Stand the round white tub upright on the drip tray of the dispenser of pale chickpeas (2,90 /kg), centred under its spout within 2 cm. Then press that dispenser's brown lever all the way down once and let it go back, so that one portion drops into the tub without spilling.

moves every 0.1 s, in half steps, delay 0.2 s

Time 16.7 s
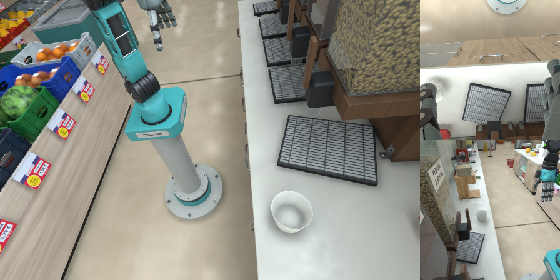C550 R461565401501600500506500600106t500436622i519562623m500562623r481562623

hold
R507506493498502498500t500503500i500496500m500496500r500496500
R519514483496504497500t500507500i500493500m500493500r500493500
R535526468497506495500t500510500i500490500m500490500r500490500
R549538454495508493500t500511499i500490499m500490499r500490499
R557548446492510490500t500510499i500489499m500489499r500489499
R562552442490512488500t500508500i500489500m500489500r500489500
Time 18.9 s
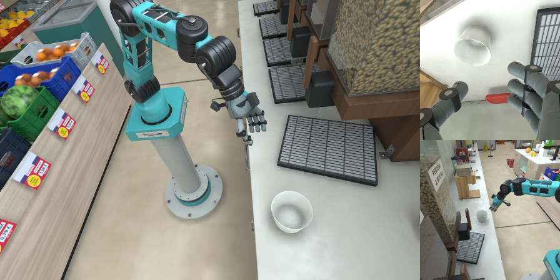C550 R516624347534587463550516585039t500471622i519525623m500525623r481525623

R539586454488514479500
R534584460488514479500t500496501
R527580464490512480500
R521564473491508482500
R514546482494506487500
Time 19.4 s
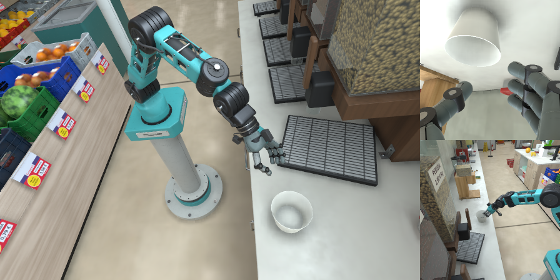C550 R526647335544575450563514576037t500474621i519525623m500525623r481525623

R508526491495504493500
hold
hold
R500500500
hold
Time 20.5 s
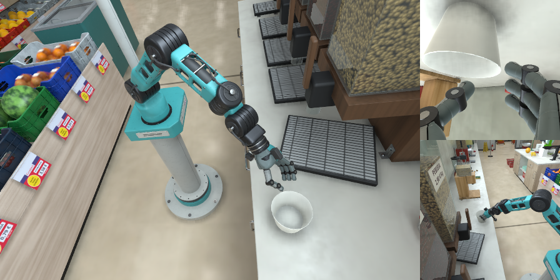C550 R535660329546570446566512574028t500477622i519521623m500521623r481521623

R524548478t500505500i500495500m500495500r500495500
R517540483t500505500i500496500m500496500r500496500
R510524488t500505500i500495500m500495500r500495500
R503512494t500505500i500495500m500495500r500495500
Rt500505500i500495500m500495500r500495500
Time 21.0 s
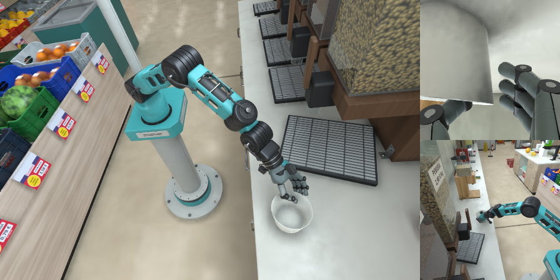C550 R542671324546570446566512574016t500484622i519514623m500514623r481514623

Rt500505500i500495500m500495500r500495500
Rt500505500i500495500m500495500r500495500
Rt500505500i500495500m500495500r500495500
Rt500505500i500495500m500495500r500495500
Rt500505500i500495500m500495500r500495500
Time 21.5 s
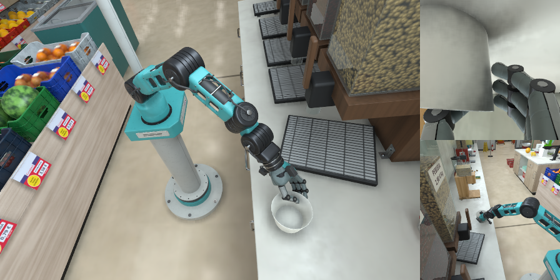C550 R542671324547570446566512574003t500490622i519508623m500508623r481508623

Rt500503498i500499499m500498498r500499499
Rt500507496i500498498m500496497r500498498
Rt500512493i500496497m500493496r500496497
R502492502
R503478507i500495498m500492497r500495498
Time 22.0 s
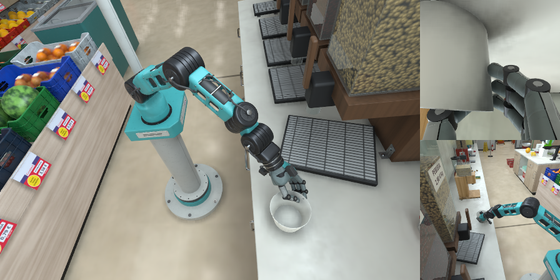C550 R542671324547570446566512574000t500493621i519505622m500507623r481504622

R504464511i500494498
R504458513r500496499
R504458513
R502468511
R503478507
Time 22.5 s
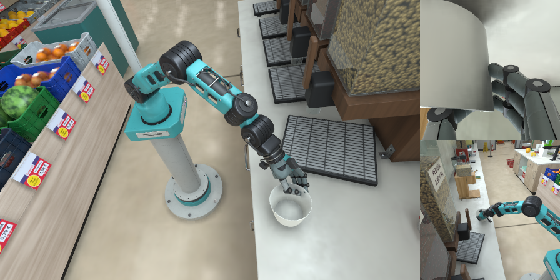C550 R543663327547570446566512574000t500493621i519504622m500507623r481504622

hold
hold
R500500502500498500500
R500500510500492500500
R500500522500486500500
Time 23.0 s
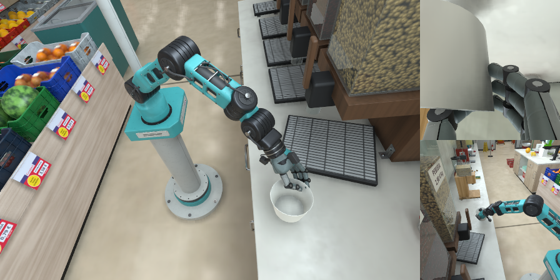C550 R543660328547570447565512575000t500493621i519504623m500506623r481504622

R501500537502478500500
R501500547502470500500
R500502553500464500500
R502500555500462500500
R503500560502462500500
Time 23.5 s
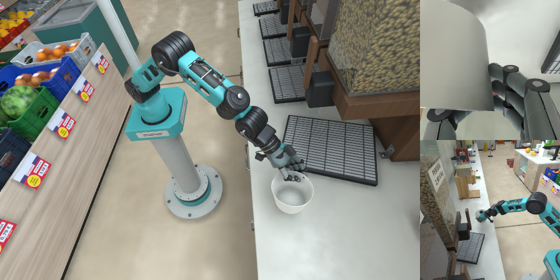C550 R544660338558570459548512587000t500493621i519504623m500506623r481504622

R503500560502460500500
R501502559502460502500
R501500557502462502500
R503500560502462500500
R503500558502460500500
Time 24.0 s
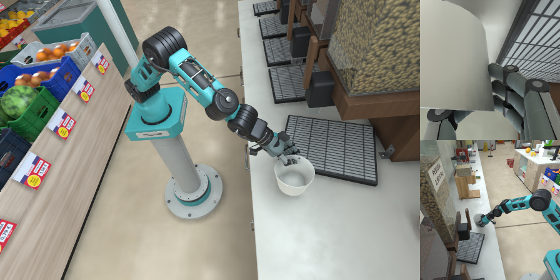C550 R545660356568572484511512599000t500493621i519504623m500506623r481504622

R503500558502460500500
R505502560502460500500
R509502563500462500500m500491496
R514502566500464500500
R525502572502468500500
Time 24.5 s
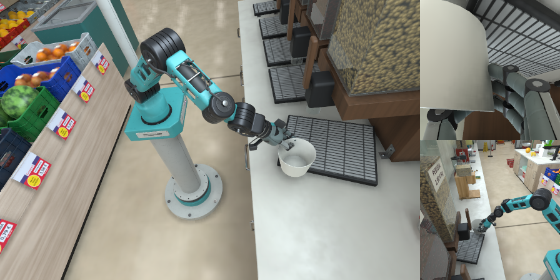C550 R546660373569572510475511596000t500493621i519504623m500506623r481504622

R537506576502476500500
R545508574500484500500
R551506566500492500500
R552506561
R548508556
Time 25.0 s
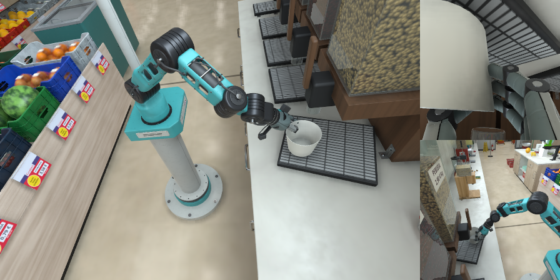C550 R557662393566572521459510591000t500493621i519504623m500506623r481504622

R536516537
R524522523
R511514508
hold
R500500500
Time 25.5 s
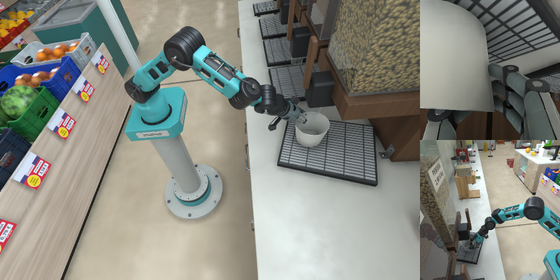C550 R564666400566572521460510591000t500493621i519504623m500506623r481504622

hold
Rt500508496i500496498m500493497r500498499
Rt500503499i500499499m500498499r500499500
R500498500t500499500i500501500m500501500r500501500
hold
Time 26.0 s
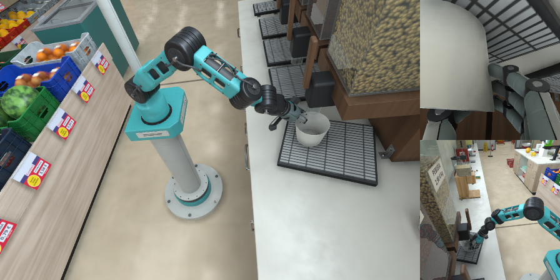C550 R564666400566572521460510591000t500493621i519505623m500507623r481504623

R500498500t500499500i500501500m500501500r500501500
R500498500i500501500m500501500r500501500
R498494500t500497500i500503500m500503500r500503500
R489484496t500492500i500508500m500506500r500509500
R477472492t500489500i500511500m500509500r500512500
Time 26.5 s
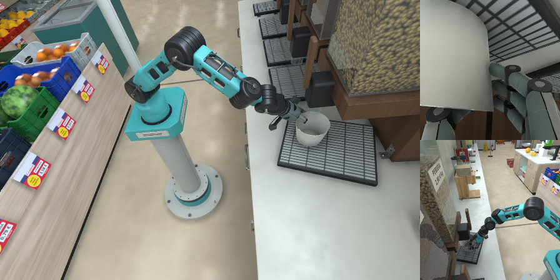C550 R564664400566572521460510591004t500490621i519507623m500509623r481506623

R468458488t500487500i500513500m500512500r500514500
R462448485t500486500i500513500m500513500r500514500
R463432479t500486500i500513500m500513500r500514500
R466420473t500486500i500513500m500513500r500513500
R469410470i500511500m500510500r500511500
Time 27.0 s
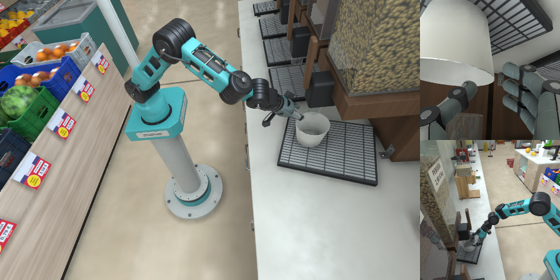C550 R555650396566572521460510591037t500473622i519525623m500525623r481525623

R473406472502500500500
R476404477504502499500
R477402479505502497500
R480402486507500497500
R479400490509502498500
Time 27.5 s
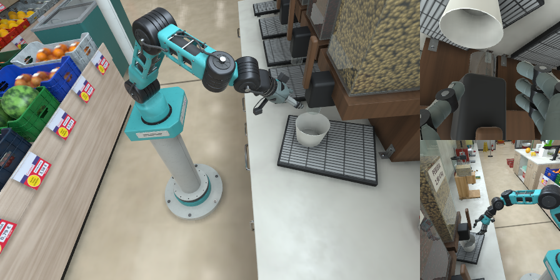C550 R548624389567570522461508592053t500466621i519533623m500533623r481534623

R481402492509502496500
R483402495509502496500
R485412493509502498500
R487422495509500498500
R489446496507500497500
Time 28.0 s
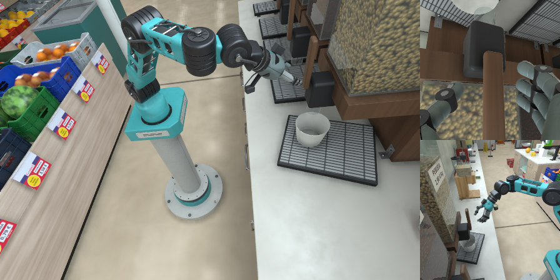C550 R544598387570567526463502593053t500465621i519534623m500533623r481534623

R494464499505500497500
R498480500
hold
hold
hold
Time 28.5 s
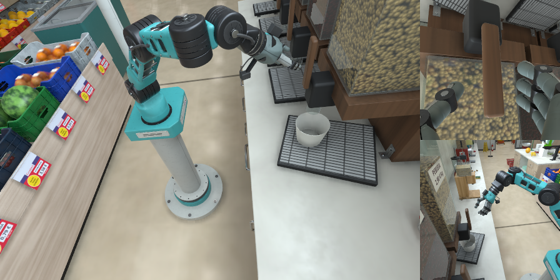C550 R542592387571565528463500593053t500465621i519534623m500533623r481534623

R515500507503500496500
R532500514503500493500
R549500519505500487500
R562498526507500483500
R567498533507500483500
R560498538505500485500
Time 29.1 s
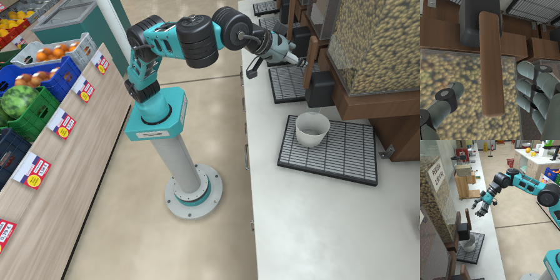C550 R552591391576557531463499593053t500465621i519534623m500533623r481534623

R536498545
R508500546
R473498534497500506500
R447500523496500511500r500500501
R435504510493500517500t500505501
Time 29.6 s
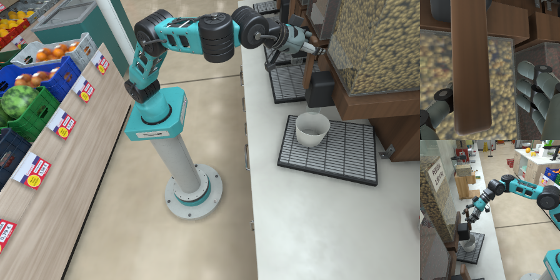C550 R559591401579553532463500593058t500461621i519534623m500533623r481534623

R433510508492500521500t500505501
R438518505492500521500t500506501
R442522505492500519500
R453522503493500517500t500505500
R467518502496502511500
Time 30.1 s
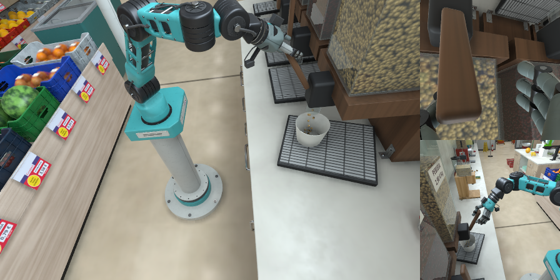C550 R544594403570565528463500593054t500464622i519534623m500533623r481534623

R480512500
R490506500499500504500
Rt500503499
hold
hold
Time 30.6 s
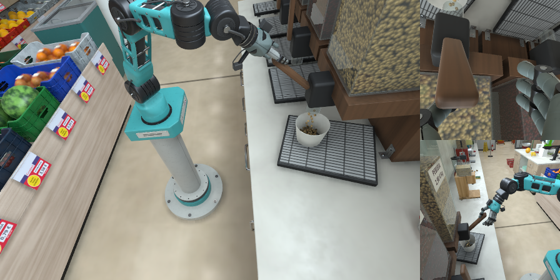C550 R538597404566570527462500593053t500465622i519534623m500533623r481534623

hold
hold
hold
hold
Rt500502500
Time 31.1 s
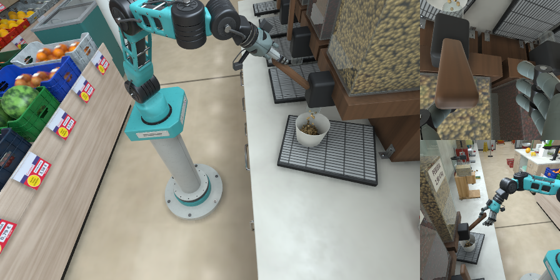C550 R538597404566571527462500593053t500465622i519534623m500533623r481534623

hold
hold
hold
Rt500502499
hold
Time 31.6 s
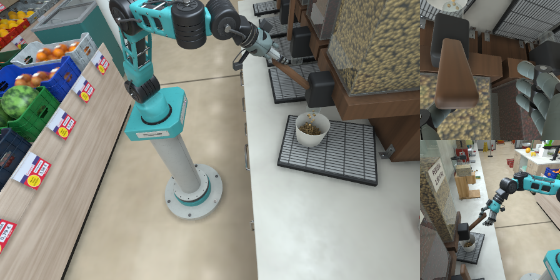C550 R538597404566571527462500593053t500465622i519534623m500533623r481534623

hold
hold
hold
hold
hold
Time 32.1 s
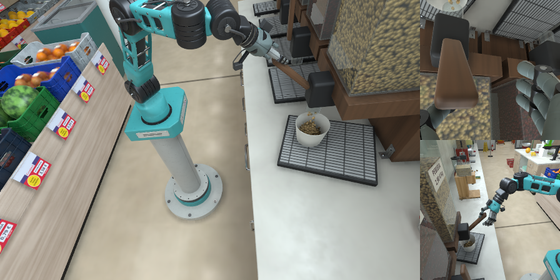C550 R538597404566571527462500593054t500465621i519534623m500533623r481534623

Rt500502500
R502496498502502498500
R517486497503502494500
R536480494506502489500
R554478494508502481500
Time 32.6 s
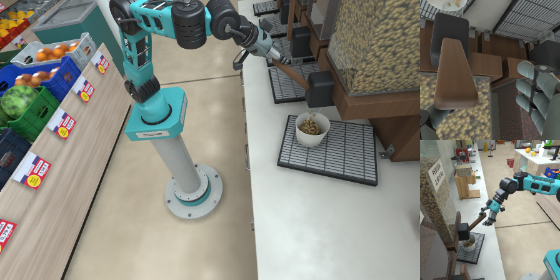C550 R540596404567569527463500593054t500465621i519534623m500533623r481534623

R566480494510500479500t500502501
R569486493510500479500
R566496486510500481500
R553500477507502485500
R525502462t500501500
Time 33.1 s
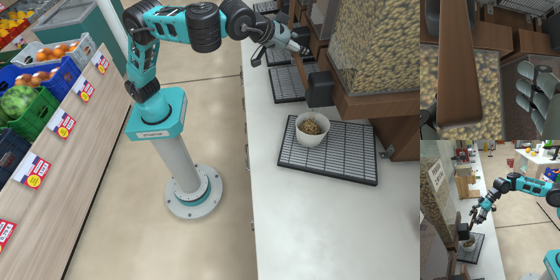C550 R557591402578555532462500593053t500466622i519534623m500533623r481534623

R481502450498500502500
R443504445493500513500
R419504452492500521500t500499500
R406506458491500525500
R401504461492500521500
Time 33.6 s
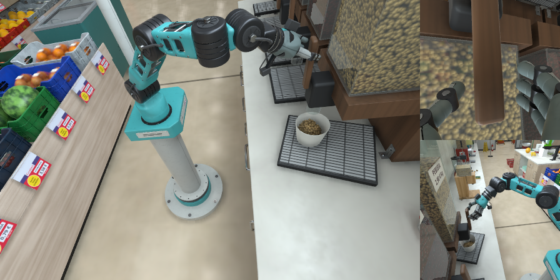C550 R552592391576558530463500593052t500467622i519534623m500533623r481534623

R407502464495500515500
R412502469496500511500t500499500
R429502475
R450500483499500504500
R468502488
